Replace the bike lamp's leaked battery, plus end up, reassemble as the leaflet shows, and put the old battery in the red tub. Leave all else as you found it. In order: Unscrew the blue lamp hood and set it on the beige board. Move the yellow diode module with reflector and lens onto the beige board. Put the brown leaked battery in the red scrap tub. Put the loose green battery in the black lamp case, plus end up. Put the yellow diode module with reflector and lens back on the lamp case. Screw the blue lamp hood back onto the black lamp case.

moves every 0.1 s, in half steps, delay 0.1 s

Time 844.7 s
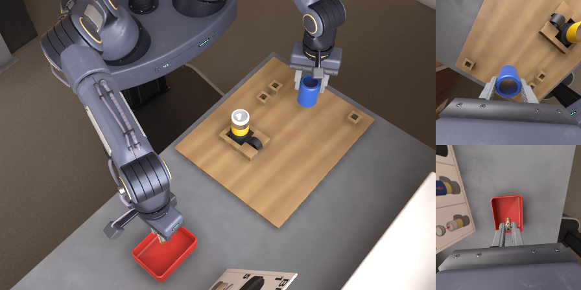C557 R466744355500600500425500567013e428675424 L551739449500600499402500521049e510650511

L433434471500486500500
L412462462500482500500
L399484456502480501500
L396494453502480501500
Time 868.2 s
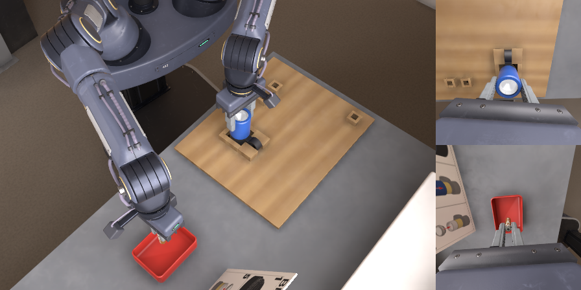C557 R466744355500600500425500567013e428675424 L509750429500600499425499434049e531669502

L500498503500502500500
L500498503501512498500
L500498503501522498500
L502498504500528500500e511512496
L502498504500528500500
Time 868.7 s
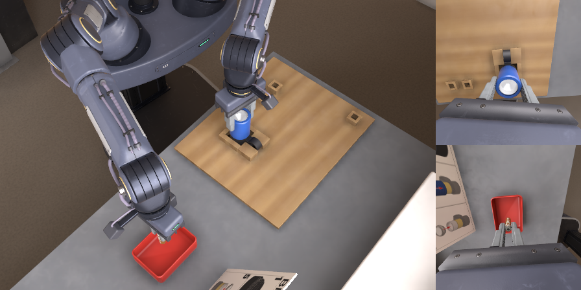C557 R466744355500600500425500567013e428675424 L509750429500600500418500442049e532670502

L502498504500530500500
L500498503500530500500
L500498503500530500500
L500498503501530498500
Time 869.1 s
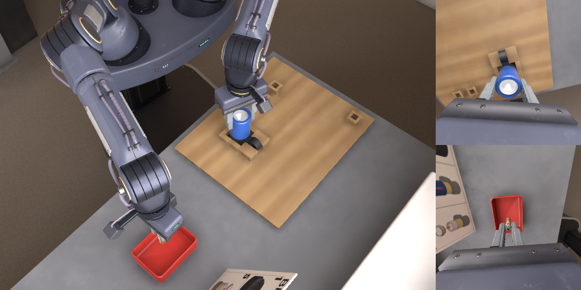C557 R466744355500600500425500567013e428675424 L509750429500600500408499460049e534671502

L500498503501530498500
L500498503500528500500
L500498503500518500500
hold
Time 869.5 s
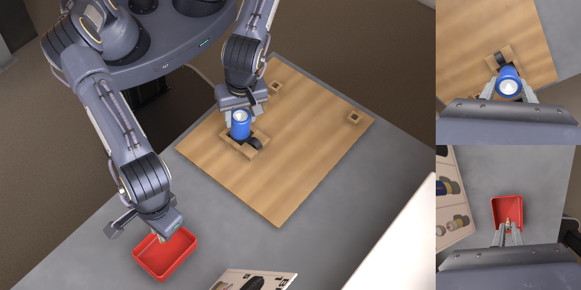C557 R466744355500600500425500567013e428675424 L509750430500600500403500477049e535672501

L500498503500498500500
hold
L500498503
hold
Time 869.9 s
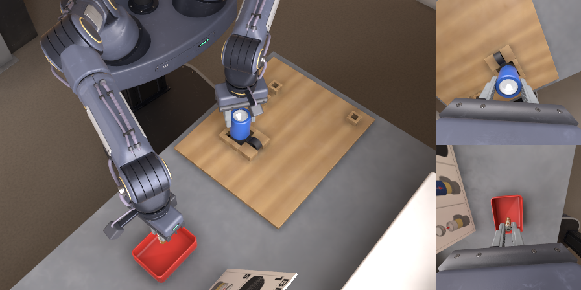C557 R466744355500600500425500567013e428675424 L509750429500600500403500477049e535672501

hold
L500498503500500500521
hold
hold
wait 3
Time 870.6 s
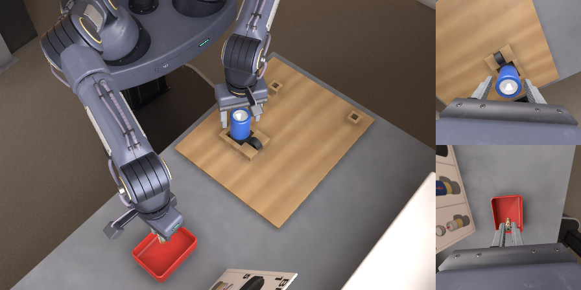C557 R466744355500600500425500567013e428675424 L509750430500600500403500477070e535672501

R500506503 L500492503
R500526503 L500478503
R500548503 L499458502
R500560503 L499438502
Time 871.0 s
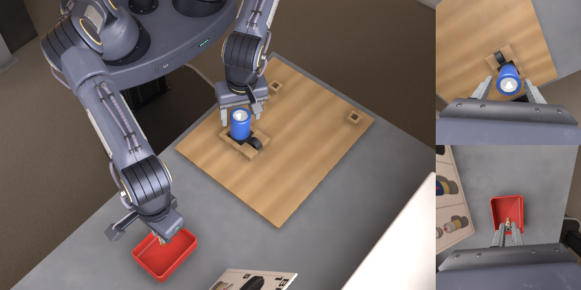C557 R466749355500600500425500566013e428676423 L509746430500600500403500477070e534670502

R500556503 L501428508500496500500
R497540503 L499434523500488500500
R500522503 L498448540500478500500
R500508503 L497464554500468500500
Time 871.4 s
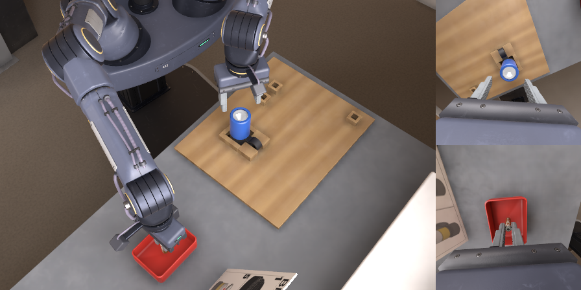C557 R466759355500600500425500567013e428679421 L509733433500600500405500469070e533664508

L499476558500464500500
L498484550500470500500
L499490533500480500500
L499496517
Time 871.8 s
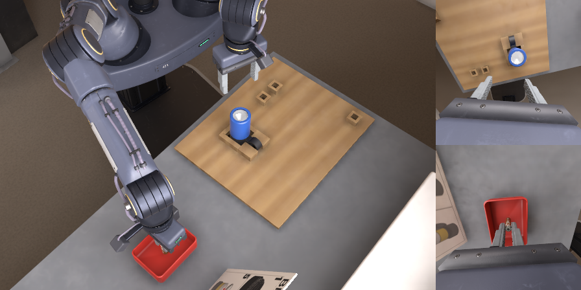C557 R466759355500600500425500567013e428679421 L508729443500600499413500450070e534657516

hold
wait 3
R500496503
R502496504
hold
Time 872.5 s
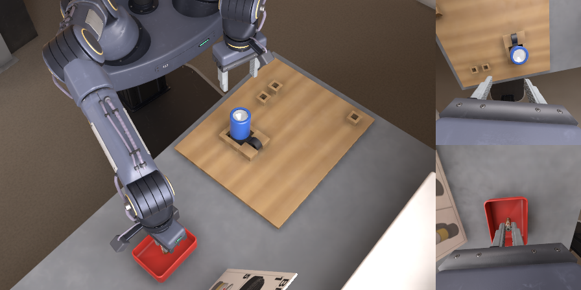C557 R466759355500600500425500567013e428679421 L508729443500600500414500449070e534657517

hold
hold
R500498503500500500519
hold
hold
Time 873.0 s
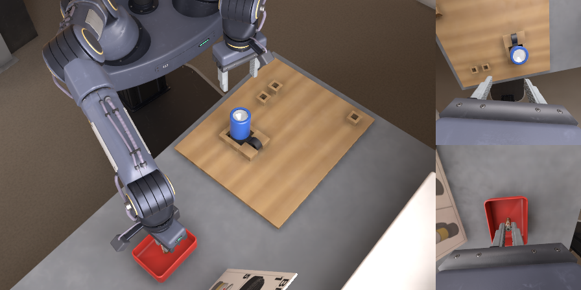C557 R466759355500600500425500567023e428679421 L508729443500600500414500449070e534657517

hold
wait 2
R499490502
R500470503
R499446504
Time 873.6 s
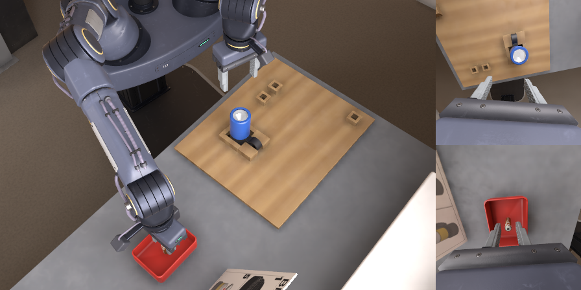C557 R466758355500600500425500567032e428678422 L508729443500600500414500449070e534657517

R496422507
R487410513
R474414525
R466430534
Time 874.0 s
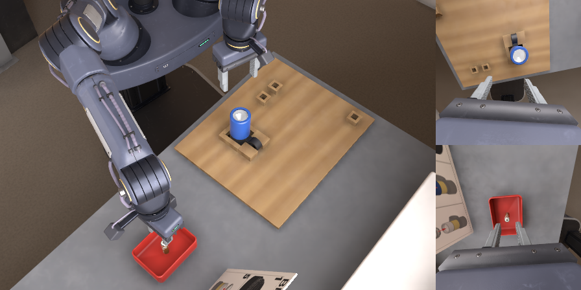C557 R464742357500600500425500567032e425670426 L508729443500600500414500449070e534657517

R469454531
R478474521
R488488511
hold
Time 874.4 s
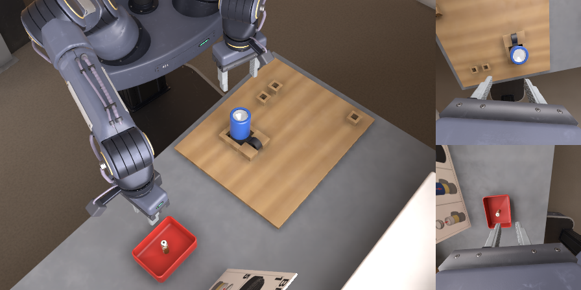C557 R459734362500600500425500567032e420664430 L508729443500600500414500449070e534657517

hold
hold
hold
hold
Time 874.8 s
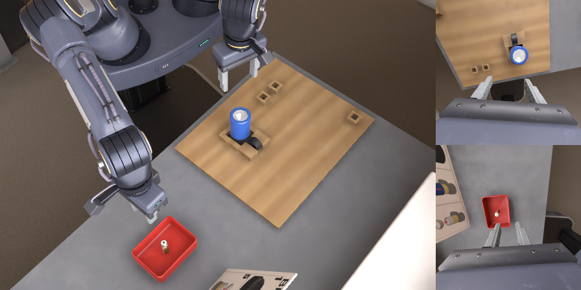C557 R458734362500600500425500567032e420664430 L508729443500600500414500449070e534657517

hold
hold
hold
hold
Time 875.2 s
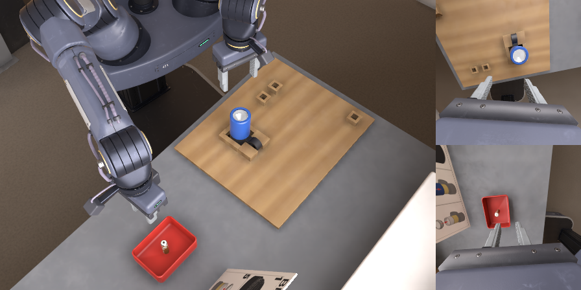C557 R458734362500600500425500567032e420664430 L508729443500600500414500449070e534657517

done
